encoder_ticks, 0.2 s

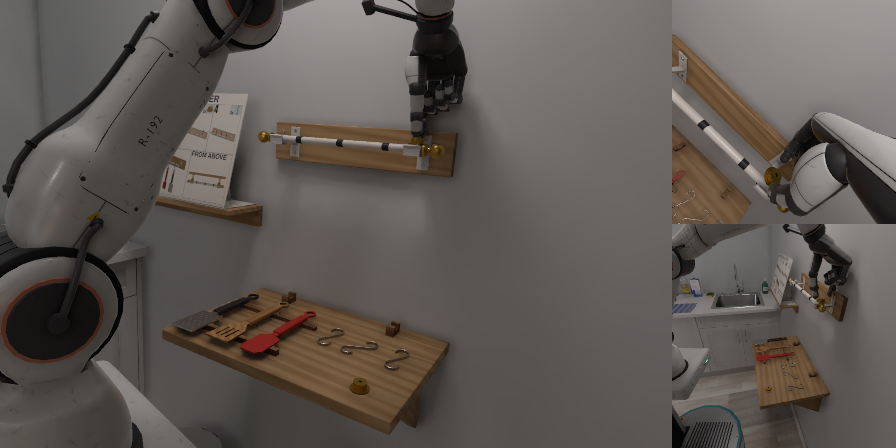R joints 3 26 48 -9 86 -51, 751 40 475, 1 -1 -100, 92 39 0, 23, tips 21 35 177, 21 97 178, 9 62 105, -14 58 93, -30 55 84. Torso joints 574. Base. Camera -42 -453 448, 73 65 -20, 67 -74 7
2082,2341,2597,1942,3022,1469,23,21,35,177,21,97,178,9,62,105,-14,58,93,-30,55,84,574,0,0,2048

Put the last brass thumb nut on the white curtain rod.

2086,2322,2602,1936,3042,1461,29,21,31,177,21,101,178,9,61,105,-14,57,94,-30,56,85,574,0,0,2048
